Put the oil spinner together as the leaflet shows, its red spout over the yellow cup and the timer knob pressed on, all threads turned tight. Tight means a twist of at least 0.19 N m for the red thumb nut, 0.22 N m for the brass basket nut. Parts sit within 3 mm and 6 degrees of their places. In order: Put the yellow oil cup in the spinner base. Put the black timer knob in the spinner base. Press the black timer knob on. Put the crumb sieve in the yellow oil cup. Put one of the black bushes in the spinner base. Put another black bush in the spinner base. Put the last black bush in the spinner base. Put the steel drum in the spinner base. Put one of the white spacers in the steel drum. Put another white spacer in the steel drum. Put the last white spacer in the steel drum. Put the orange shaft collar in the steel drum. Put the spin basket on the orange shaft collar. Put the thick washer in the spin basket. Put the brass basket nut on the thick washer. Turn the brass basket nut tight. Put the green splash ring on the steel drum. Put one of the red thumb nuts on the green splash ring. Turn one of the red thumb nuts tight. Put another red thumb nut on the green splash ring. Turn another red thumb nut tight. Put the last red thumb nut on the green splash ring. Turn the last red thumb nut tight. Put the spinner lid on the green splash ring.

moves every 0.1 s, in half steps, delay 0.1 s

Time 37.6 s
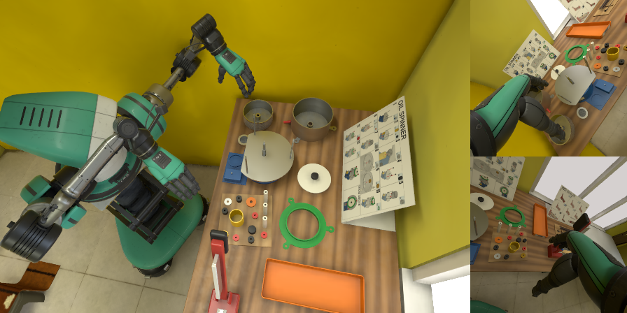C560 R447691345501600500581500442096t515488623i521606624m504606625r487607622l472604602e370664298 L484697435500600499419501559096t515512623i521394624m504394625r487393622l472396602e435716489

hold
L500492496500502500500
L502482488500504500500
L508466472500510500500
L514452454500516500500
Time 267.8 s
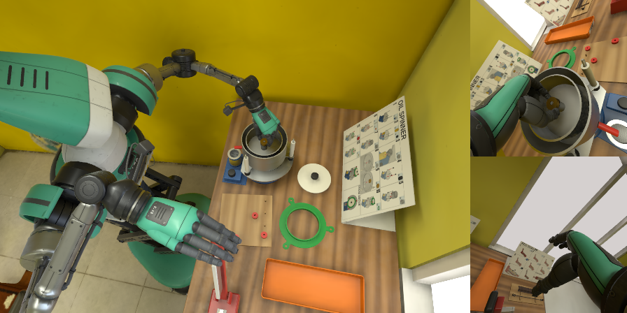C560 R479640289547586481580449467096t515488623i521606624m504606625r487607622l472604602e392651244 L511734402501600499439501579014t521472624i514432626m507455563r489457556l478458551e436705477

L500480500t499506500i500496500m500500501r500500501l500500501
L500472500t497508500i501493499m500501505r500502503l500502504
L500466500t496506500i500495499m500502507r500501503l501503504
L500470500i500499500m500502508r500502506l501501503
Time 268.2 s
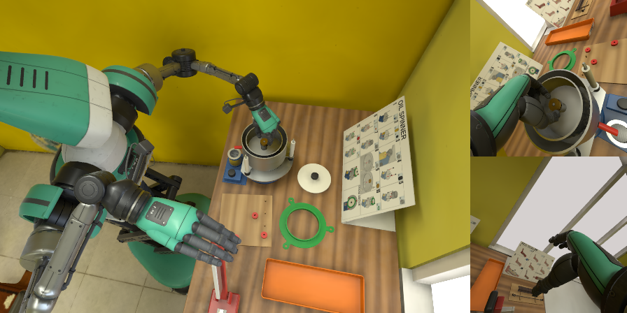C560 R479640289547586481580449467096t515488623i521606624m504606625r487607622l472604602e392651244 L511731401501600499439501579021t519477624i515427625m507455564r490458557l478459552e436704477

L500482500t498501500m499500506r500500504
Lr500500504l500500502
Lt499500500m500500502r500500502
Lr500500502l500500502
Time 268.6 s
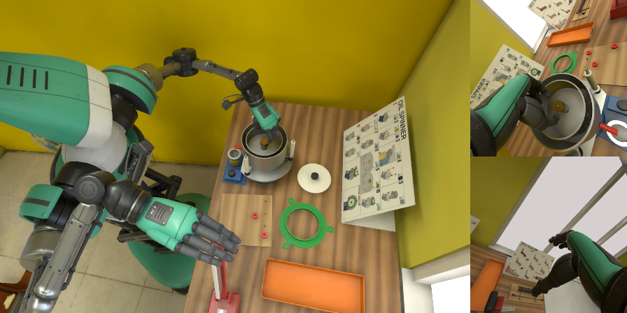C560 R479640289547586481580449467096t515488623i521606624m504606625r487607622l472604602e392651244 L510727401501600499439501579025t516480624i515426625m506456573r490459563l478460556e437703476

Lm500500501r500500502
L500498500l501500502e500514494
Lr500501501e502540478
Le501564463
Ll500501501e500574451
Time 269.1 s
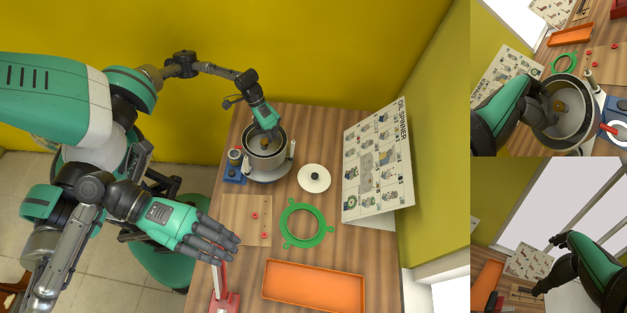C560 R479640289547586481580449467096t515488623i521606624m504606625r487607622l472604602e392651244 L511727401501600499439501579024t515480624i515426625m506457574r490459566l478460559e437706475

Le500574442
Le500570434
Le502566428
Le503560424
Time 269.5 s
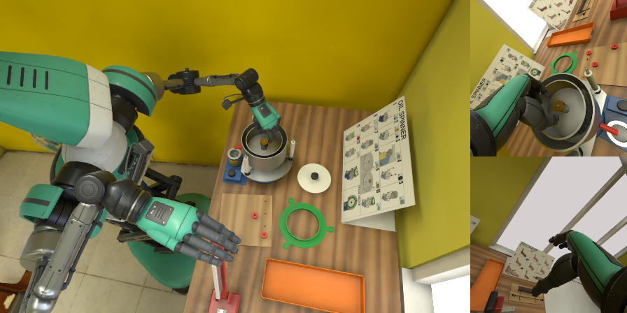C560 R479640289547586481580449467096t515488623i521606624m504606625r487607622l472604602e392651244 L511727401501600499439502579024t515480624i515426625m506457574r490460566l478461559e438721464

Le504554419
Le505546415
L500498500e504538412
Le503530414
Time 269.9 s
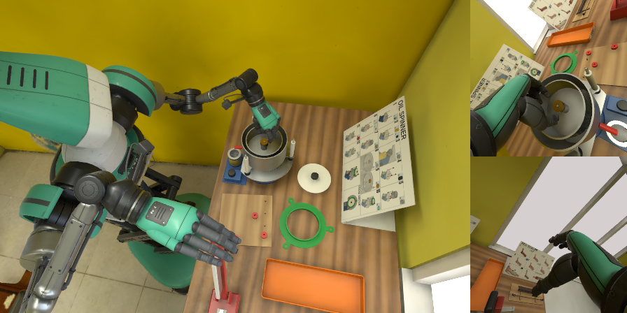C560 R479640289547586481580449467096t515488623i521606624m504606625r487607622l472604602e392651244 L511727401501600499439502579024t515480624i515426625m506457574r490460566l478461559e438732448

Le505518441
hold
hold
hold
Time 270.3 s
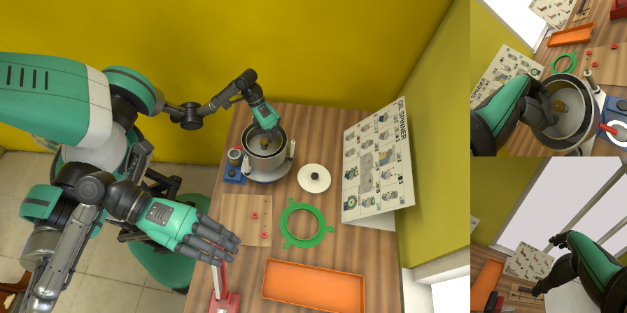C560 R479640288547586481580449467096t515488623i521606624m504606625r487607622l472604602e392651244 L510727401501600499439502579024t515480624i515426625m506457574r490460566l478461559e439737436

hold
hold
Lt500502501i500496500m500500502
L500500500t499516502i501480498m499495514r500499505l501500502
Lt498535497i501466494m498469537r498488532l501499518
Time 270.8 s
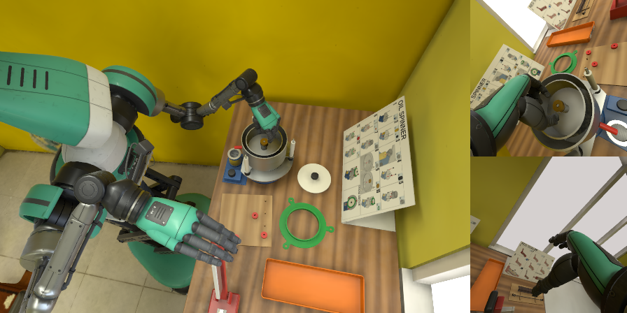C560 R479640289547586481580449467096t515488623i521606624m504606625r487607622l472604602e392651244 L511727401501600499439501579025t515481624i515425625m506457574r490460566l478461559e439737436

Lt499546486i502455484m498440537r496451548l496475542
Lt500537483i503468486m499428519r497420533l490435536
Lt500522485i503483490m500442497r499425505l490421507
Lt501508492i504492494r502458490l493444485
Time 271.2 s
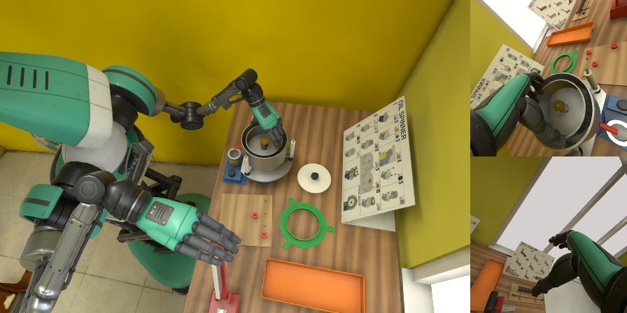C560 R479640289547586481580449467096t515488623i521606624m504606625r487607622l472604602e392651244 L511727401501600499439501579096t514527615i517379613m504400617r486414616l474435603e439737436

Lt501504496i503495497r501484492l500478485
Lt501500500i502498499m500499500r501496499l502492492
L501492496500496500500t500496504i501504504m500505504r500503503l503499499
L504478491500494500500r500504504e513486514
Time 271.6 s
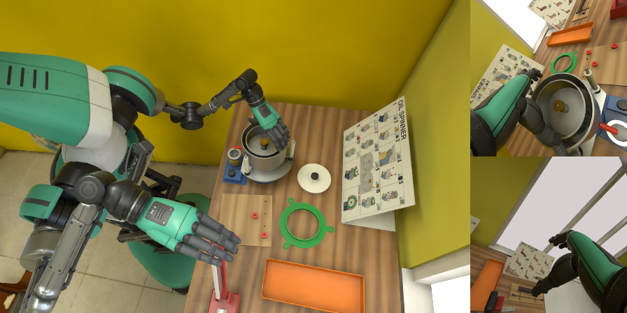C560 R479640289547586481580449467096t515488623i521606624m504606625r487607622l472604602e392651244 L511727401501600499439501579096t515536607i521371607m504370609r487371605l469379588e439737436

L513466472500488500500t500497503i500501500m499500500e527474523
L523458450500480500500t500494504i499503501m500501500r500501501e540462523
L533470428500474500500t500499501i500502501m500501501e546462508
L541486413500470500500t500497501m500502501e540470479
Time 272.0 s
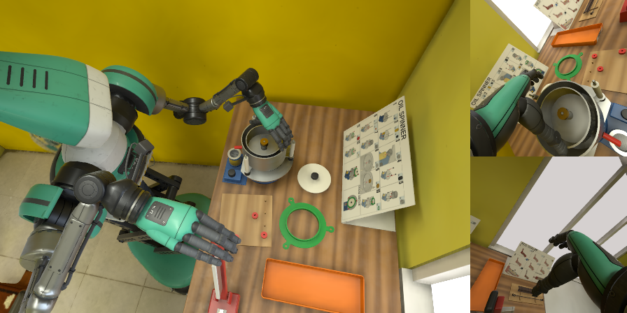C560 R479640289547586481580449467096t515488623i521606624m504606625r487607622l472604602e392651244 L513721396501600500433501574096t515531612i521375610m504374611r487375609l471379589e444732439

L543510406498470500500t500490505i500505503m500504502e531486452
L544522402498470500500t500501500i500500501m500500501
L543538404499470498500t500500501i500499499
L543544406499470498500t500495503i500502501m500502501
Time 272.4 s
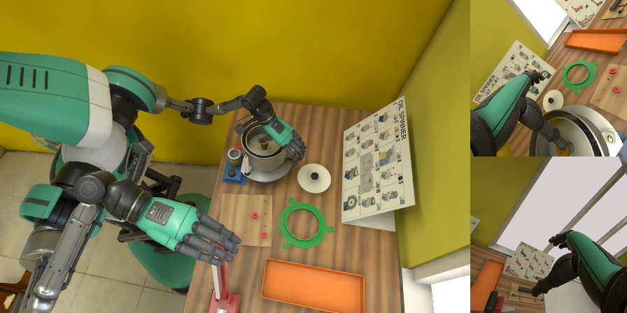C560 R479640289547586481580449467096t515488623i521606624m504606625r487607622l472604602e392651244 L522721378500600500419500559096t515524615i521379613m504377613r487375609l471379589e451728432

L540552409499470498500t500504498i500499500m501500500
L539556411499470498500m500499500e511492447
L536564414499470498500e519480466
L535570420499470498500e527468476
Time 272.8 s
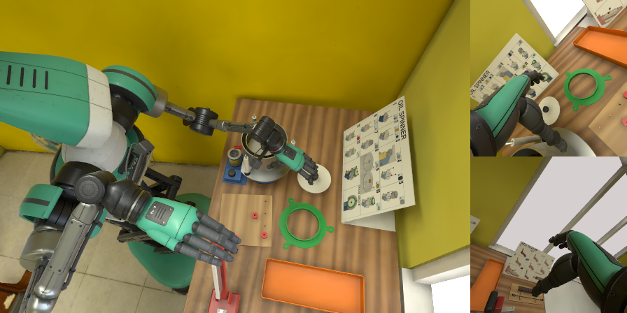C560 R479640289547586481580449467096t515488623i521606624m504606625r487607622l472604602e392651244 L531731360500600500408500540096t515528614i521377613m504376614r487375609l471379589e454726420

L533576426498470500500e527464474
L532582432498470500500e519470457
L528588439499470498500
L525592444499470498500
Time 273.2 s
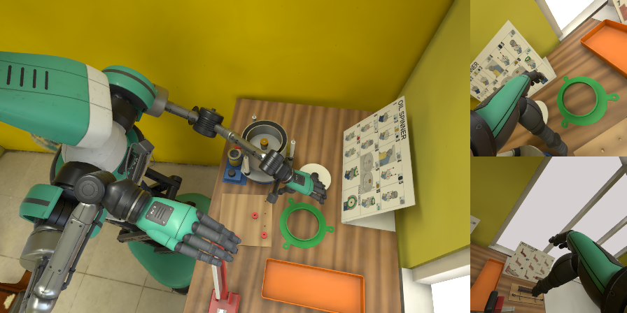C560 R479640289547586480580449467096t515488623i521606624m504606625r487607622l472604602e392651244 L538746345499600499402499520096t515531612i521376612m504375614r487375609l471379589e460720413

L518596455498472500500
L511594466500474500500e493482438
L505580479500480498500e499478456
L503556488499486498500e503480472
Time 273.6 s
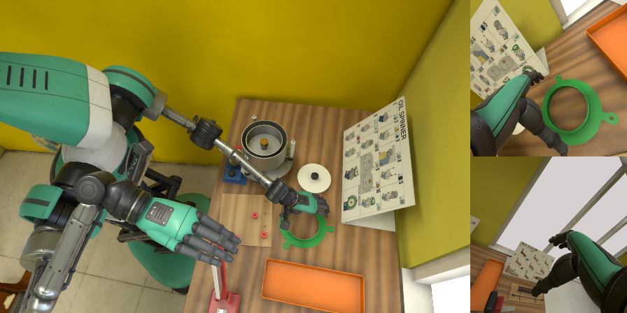C560 R479640288547586481580449467096t515488623i521606624m504606625r487607622l472604602e392651244 L543765336499600499400499500096t515531612i521376612m504375614r487375609l471379589e459717399

L501532494e502488486
hold
L498502500500500500500
hold
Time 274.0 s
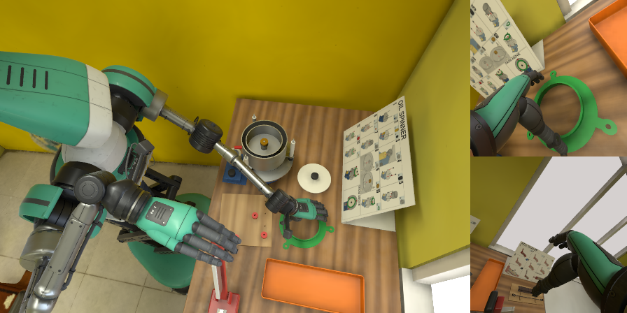C560 R479640289547586481580449467096t515488623i521606624m504606625r487607622l472604602e392651244 L543773335500600499400499493096t515531612i521376612m504375614r487375609l471379589e459714395

hold
L500512498
L500524498500500498500
L499530496e498494485
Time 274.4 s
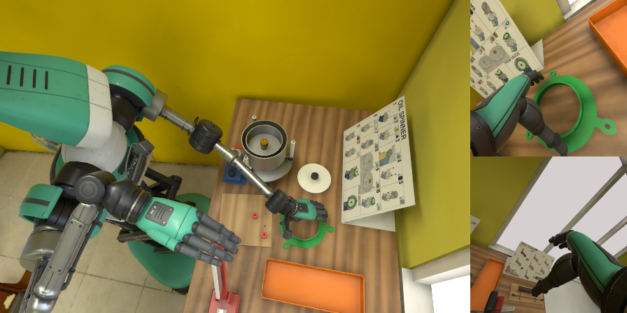C560 R479640289547586481580449467096t515488623i521606624m504606625r487607622l472604602e392651244 L543774334499600499400499493096t515531612i521376612m504375614r487375609l471379589e459714395

L499526498e499492487
L500516498e501492490
hold
hold
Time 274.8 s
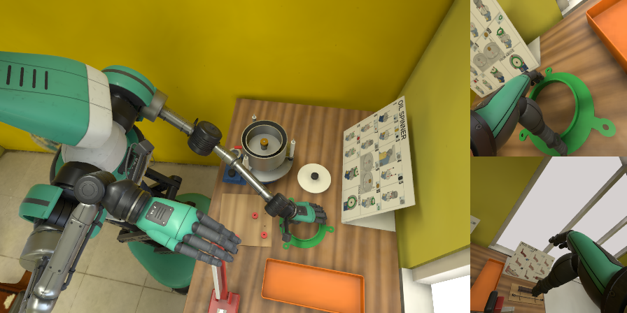C560 R479640289547586481580449467096t515488623i521606624m504606625r487607622l472604602e392651244 L543779334500600499400500493096t515531612i521376612m504375614r487375609l471379589e459712392

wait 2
Lt500495503i500505504m500506504r500505504l501503503
hold
Li500506504m500506504r500505504l501503503
Lt500498501i500506504m500505504r500505504l500503503
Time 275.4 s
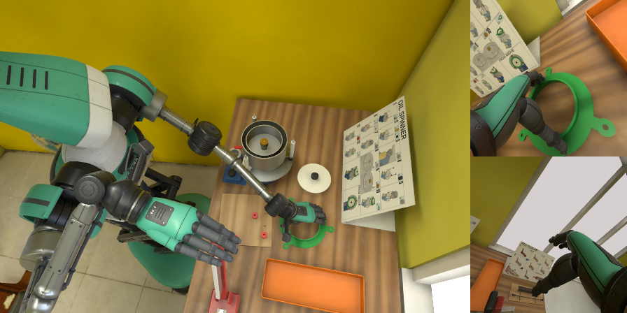C560 R479640289547586481580449467096t515488623i521606624m504606625r487607622l472604602e392651244 L543779334500600499400500493096t515528614i521380615m504380617r488379612l471382591e459712392

Li500505504m500505504r500505504l500503503
Lt500498501i500505503m500506503r500506504l500504504
Lt500497502i500507504m500506503r500507504l500504504
Lt500496502i500503501m500501500r500508504l500506504
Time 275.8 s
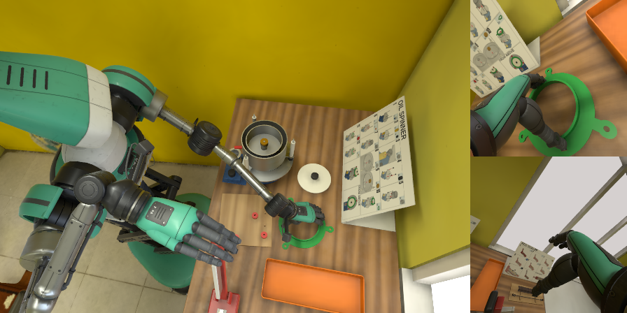C560 R479640289547586481580449467096t515488623i521606624m504606625r487607622l472604602e392651244 L544779334500600499400500493096t515525616i521385620m504385621r488385617l472385595e459712392

Lt500495502i500504502m500502500l500508506
Lt500491503i500507502m500504500
Lt499490503i500510503m500507501r500503501
Li499511504
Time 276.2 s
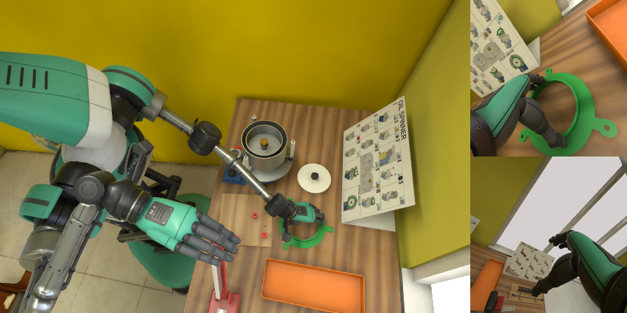C560 R479640289547586481580449467096t515488623i521606624m504606625r487607622l472604602e392651244 L543779334500600499400500493096t516522617i521386620m504385621r488390620l471394601e459712392

L500494500t498491503
L500484500
L500476500
L500474500e513492516
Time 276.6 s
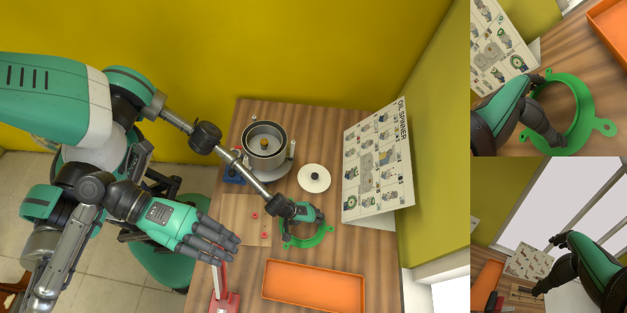C560 R479640288547586481580449467096t515488623i521606624m504606625r487607622l472604602e392651244 L543778334500600499400500493096t516522618i521386620m503385621r487391620l472395602e459712393

L500480500t497492502m501507502
L500488500
hold
hold
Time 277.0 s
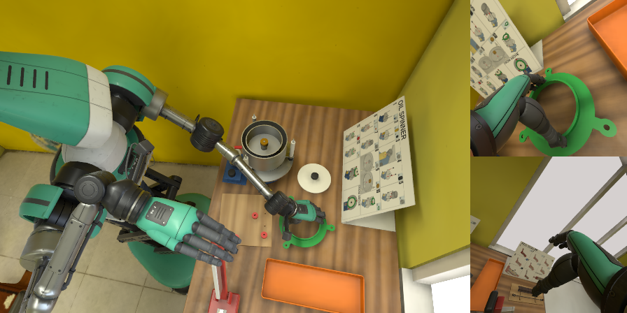C560 R479640289547586481580449467096t515488623i521606624m504606625r487607622l472604602e392651244 L543774334500600499400500493096t516522618i521386620m504385621r487391620l472395602e461711395

hold
L500482502t497493502i500511504r501504501
L499462504
L499432506
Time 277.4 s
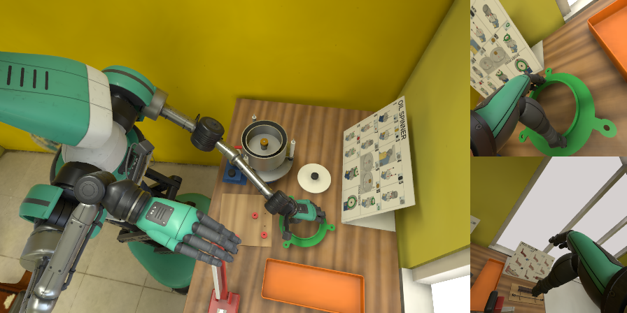C560 R479640288547586481580449467096t515488623i521606624m504606625r487607622l472604602e392651244 L543772334500600499400500493096t515522618i521386620m504386621r488391621l472395602e461711396

L496410507
L495392511
L492386516
L488384522e523472539
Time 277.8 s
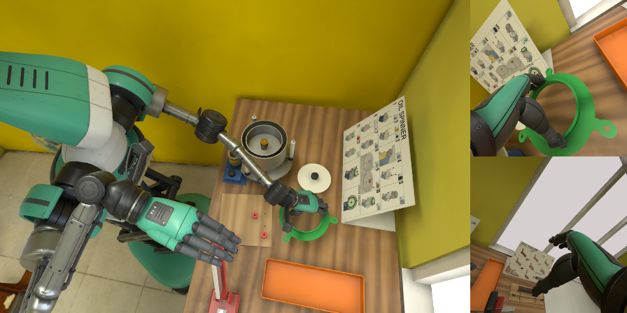C560 R479640289547586481580449467096t515488623i521606624m504606625r487607622l472604602e392651244 L542754336501600499400501493096t515522618i522387620m504386621r488391621l472395602e464710402

L486388530e523470541
L482392539
L477396548
L473402557
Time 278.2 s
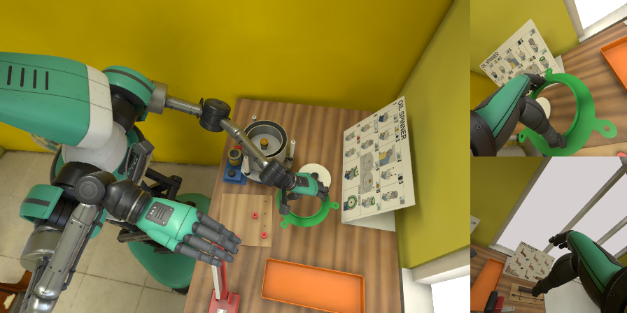C560 R479640288547586481580449467096t515488623i521606624m504606625r487607622l472604602e392651244 L539732342501600499400501494096t515522618i522387620m504386621r488391621l472395602e468705411

L471410567t497494502r500503501
L464422577
L461434587500500502500
L457450596e491498584
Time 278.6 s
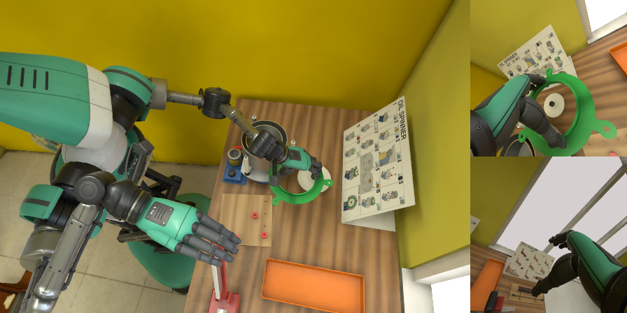C560 R479640288547586481580449467096t515488623i521606624m504606625r487607622l472604602e392651244 L532715356501600499400501494096t515523617i522387620m504386621r488391621l472395602e469703422

L454464600e483500591
L451480603
L450494605501502502500
L450508605
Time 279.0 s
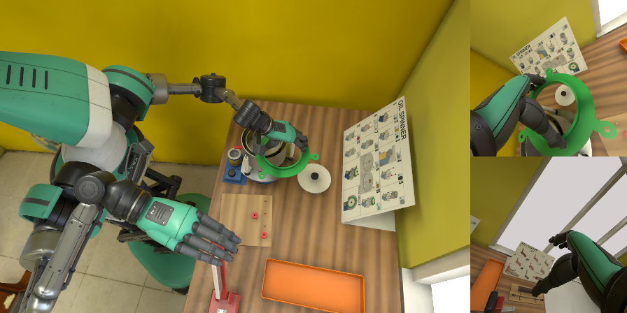C560 R479640289547586481580449467096t515488623i521606624m504606625r487607622l472604602e392651244 L522709376501600498400501494096t514523617i522387620m504386621r488391621l472395602e465703440

L453520602
L458534590
L464542577t499494502i499509503
L476540552500500502500
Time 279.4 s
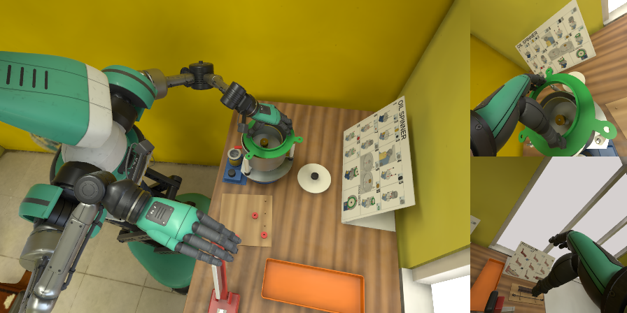C560 R479640289547586481580449467096t515488623i521606624m504606625r487607622l472604602e392651244 L513714395501600499400501495096t514523617i522387620m504386621r488391621l472395602e454706460

L487530528
L496516509
hold
hold
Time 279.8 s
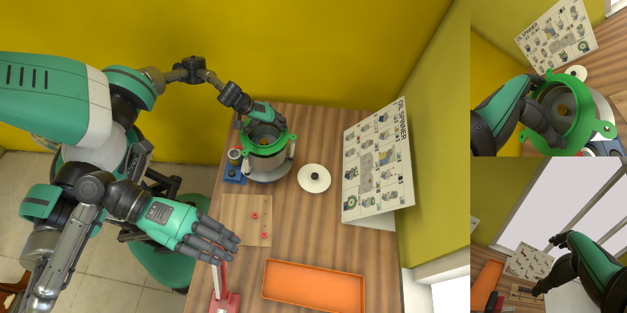C560 R479640289547586481580449467096t515488623i521606624m504606625r487607622l472604602e392651244 L510719400500600498400500494096t515523617i521387620m504386622r488392621l472395602e446706468

hold
hold
L500502500
L500504500
L500508500500498500500
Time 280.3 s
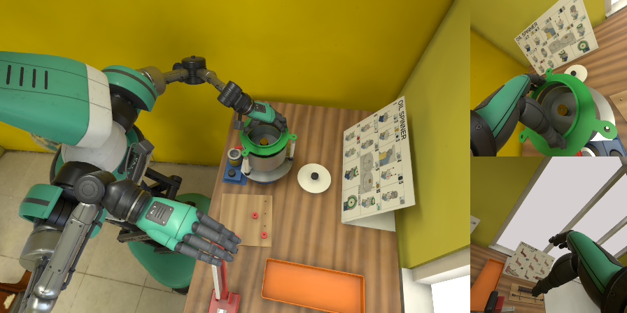C560 R479640289547586481580449467096t515488623i521606624m504606625r487607622l472604602e392651244 L511720400500600498400500494096t515523617i521387620m504386622r488392621l472395602e446706468

L502508500
L500508500
L500508500t500493502r500503501
L500510500
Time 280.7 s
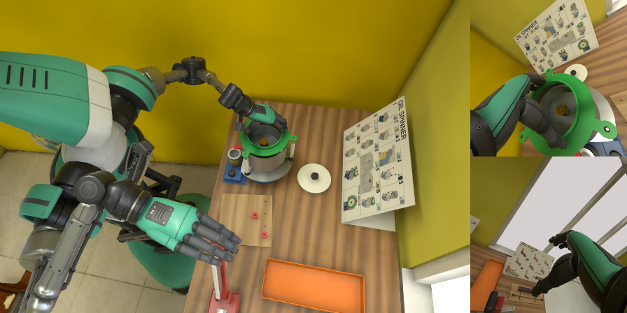C560 R479640289547586481580449467096t515488623i521606624m504606625r487607622l472604602e392651244 L511721400500600498400500494096t515523617i521387620m504386622r488392621l472395602e446707468

L500510500
L500508500
L500508500
L500506500
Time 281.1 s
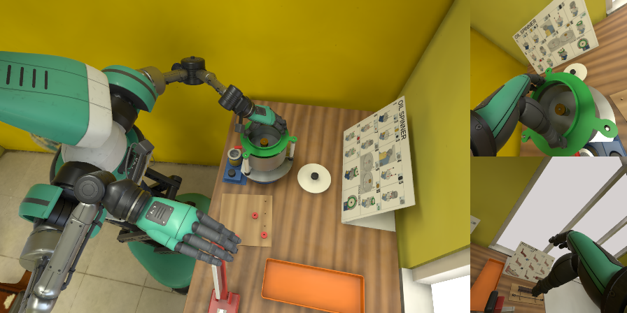C560 R479640289547586481580449467096t515488623i521606624m504606625r487607622l472604602e392651244 L511723400500600498400500494096t516523617i521387620m504386621r487392621l472395602e445707468

hold
hold
hold
L500502500t497494502m501507502r501504501
L500506500
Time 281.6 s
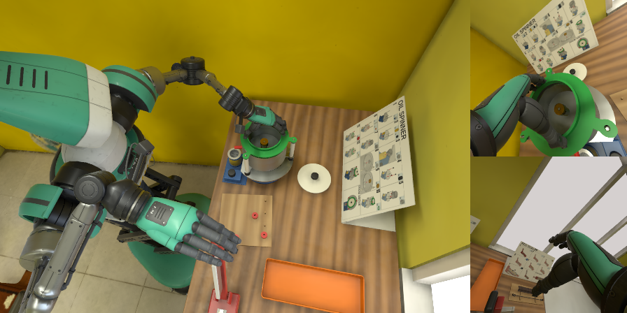C560 R479640289547586481580449467096t515488623i521606624m504606625r487607622l472604602e392651244 L511724400500600498400500494096t516523617i521387620m504386622r487392621l472395602e445707469

L500510500
L500512500
L498510500
L498506500
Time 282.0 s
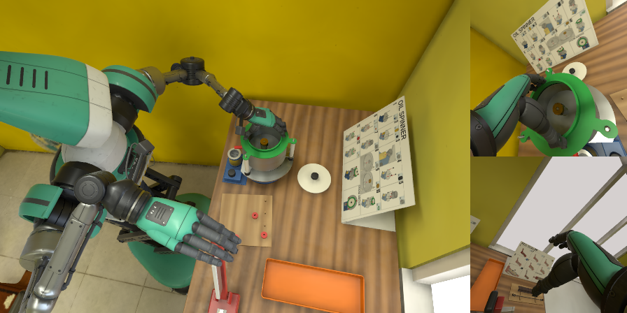C560 R479640289547586481580449467096t515488623i521606624m504606625r487607622l472604602e392651244 L511726400500600498400500493096t516523617i521387620m504387622r488392621l472395602e444708469

hold
L500502500
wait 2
Lt500496502i499504502m500503501r500502501
L500500500t499500500i499500500m500500501r499500500
Lt500501499i500499499m500499499r500499499l500499499
Lt499502499i500499499m500499499r500498499l500498499
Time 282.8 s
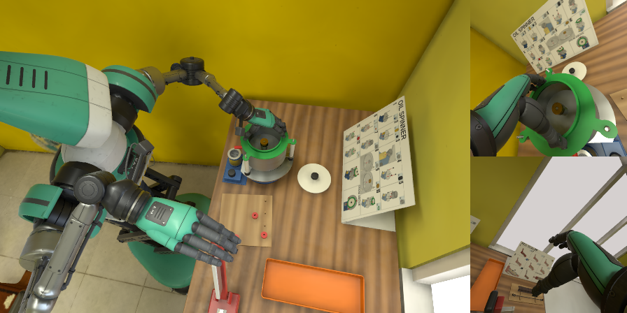C560 R479640289547586481580449467096t515488623i521606624m504606625r487607622l472604602e392651244 L511727400500600498400500494096t516524617i521386620m504385622r487391621l472395602e444708469

Lt499502499i500498499m500498498r501498499l500496497
Lt500503498i500497498m500497498r500497498l500496497
L500498500t499506495i500492494m500491493r500489493l500491493
Li500492493m500492493r500491493l499486489
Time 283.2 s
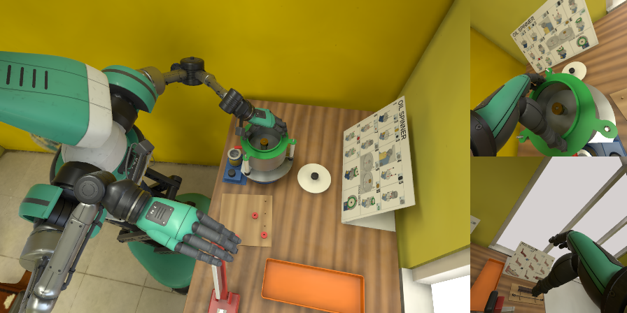C560 R479640289547586481580449467096t515488623i521606624m504606625r487607622l472604602e392651244 L511727400500600498400500493096t515528615i521383618m504383619r488388619l472394601e444708469

Lt500502497i500494495r500492494
Lt501500500r500494495
Lr500495497l499496496
hold
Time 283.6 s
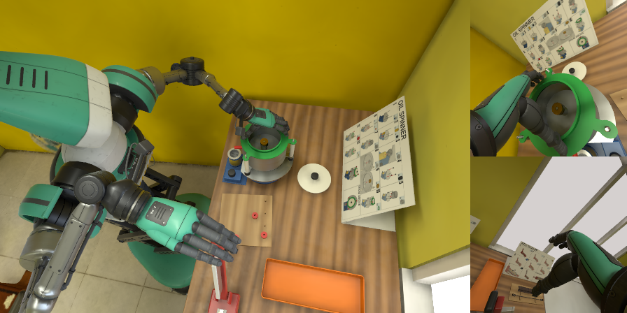C560 R479640289547586481580449467096t515488623i521606624m504606625r487607622l472604602e392651244 L511727400500600498400500493096t515531612i521376612m504375613r488377610l472382591e444708469

L500498500
L500494500
L500484500
L498472500
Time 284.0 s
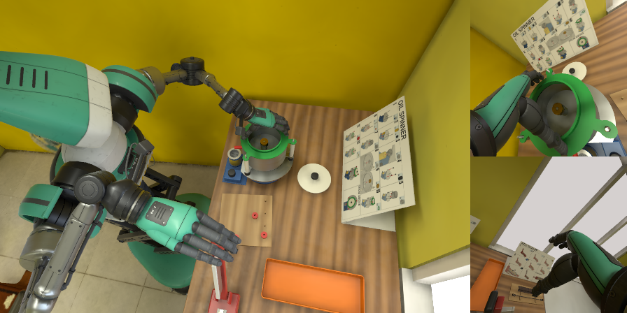C560 R479640289547586481580449467096t515488623i521606624m504606625r487607622l472604602e392651244 L511726400500600498400500493096t515531612i521376612m504375613r488375610l471380589e444708469

L500466500
L500466500
L500474500
L500486500
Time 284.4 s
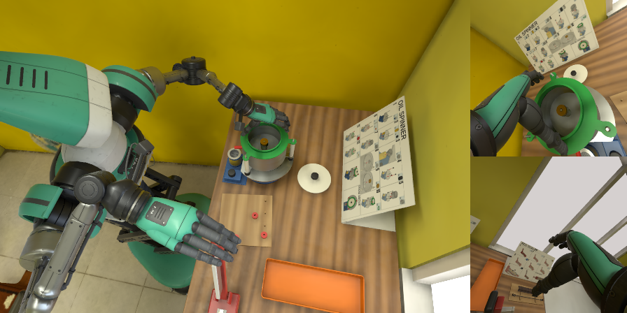C560 R479640289547586481580449467096t515488623i521606624m504606625r487607622l472604602e392651244 L511720400500600498400500493096t515531612i521376612m504375613r488375610l471380589e446707468

hold
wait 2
Lt499499500i499501501m500501501
Lt500496503i498505504m500515503r500509504l500501501
Lt501490507i496511509m500556497r499541507l501521514
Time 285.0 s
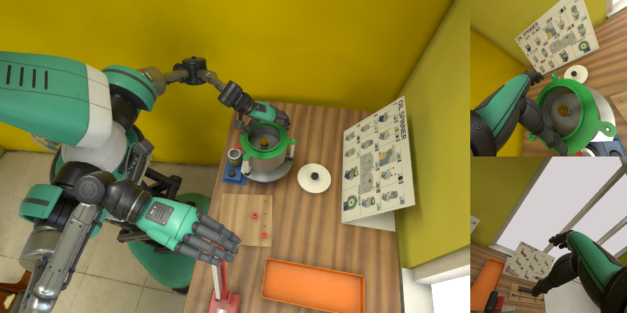C560 R479640289547586481580449467096t515488623i521606624m504606625r487607622l472604602e392651244 L511719400500600498400500494096t515530612i521377613m504376614r488375610l471380589e447707467

Lt500485509i495515510m501571476r501576482l505558512
Lt499486507i496514507m502557462r502570459l507575484
Lt501491505r502538453l506554456
Lt501496502m501507486r501509473l503522463
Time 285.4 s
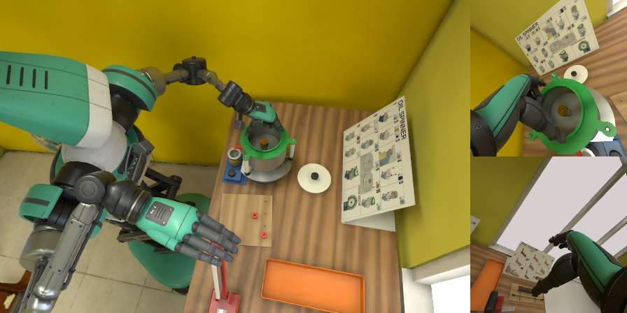C560 R479640289547586481580449467096t515488623i521606624m504606625r487607622l472604602e392651244 L511719400500600498400500494077t515515622i516393623m505452586r489456584l477452590e447707467

Lt500498501m500502493r501501493l501502481
Lm500501495r501500498l501500498
Lr500500498l501500498
Lr500500498l500500498
